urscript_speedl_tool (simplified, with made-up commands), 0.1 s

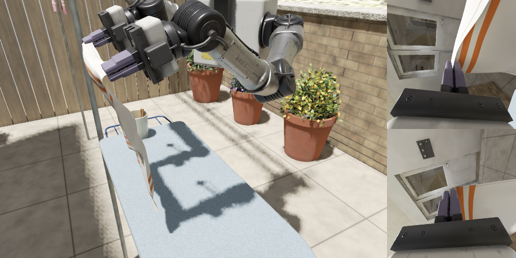R -252 128 681, -85 32 -42, 29 95 15, 2. L -138 129 448, -85 33 -41, 29 95 14, 2. Base. Camera 1444, -1 48 88, 100 2 0

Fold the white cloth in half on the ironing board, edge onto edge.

right: speedl(in_tool([0.000, -0.029, 0.126, 0.19, 0.00, 0.02]), a=5)
right: rq_move(255)
left: speedl(in_tool([-0.002, -0.030, 0.126, 0.24, -0.02, 0.00]), a=5)
left: rq_move(255)
set_base([0.000, 0.000, 0.00])
